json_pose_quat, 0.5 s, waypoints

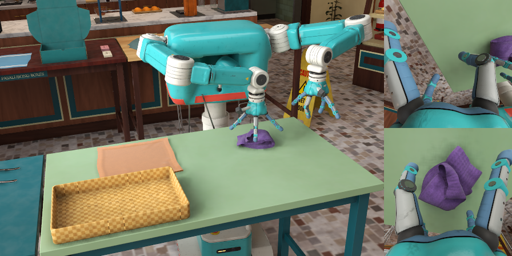R 341 86 811, 0 0 -100, -95 32 0, 126, tips 0 -72 123, 94 0 110, 0 72 123, -95 0 110. L 415 284 894, 0 0 -100, 50 -87 0, 56, tips 0 35 123, 96 0 109, 0 -34 123, -96 0 108. Base. Camera 1787 -373 1487, -91 13 -40, 16 99 -4
{"right": {"position": [0.341, 0.086, 0.811], "rotation": [0.000, 0.584, -0.812, -0.001], "gripper": 0.126, "thumb": [0.000, -0.072, 0.123], "index": [0.094, 0.000, 0.110], "middle": [0.000, 0.072, 0.123], "ring": [-0.095, 0.000, 0.110]}, "left": {"position": [0.415, 0.284, 0.894], "rotation": [0.002, -0.966, -0.258, 0.000], "gripper": 0.056, "thumb": [0.000, 0.035, 0.123], "index": [0.096, 0.000, 0.109], "middle": [0.000, -0.034, 0.123], "ring": [-0.096, 0.000, 0.108]}, "base": [0.000, 0.000, 0.000]}

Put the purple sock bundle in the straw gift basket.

{"right": {"position": [0.340, 0.087, 0.779], "rotation": [-0.001, 0.584, -0.812, -0.002], "index": [0.097, 0.000, 0.109], "ring": [-0.097, 0.000, 0.109]}}
